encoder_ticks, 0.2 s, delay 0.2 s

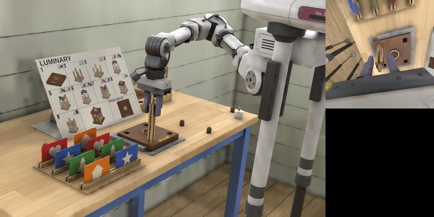R joints 25 107 -84 130 -73 84 8, 509 242 981, 0 0 -100, 99 12 0, 36. Torso joints 644. Base. Camera -516 1288 1509, 64 -69 -33, -71 -70 7
2334,3262,1095,3523,1214,3004,2135,36,644,0,0,2048

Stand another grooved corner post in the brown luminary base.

2352,3317,1219,3466,1333,3083,2098,40,644,0,0,2048
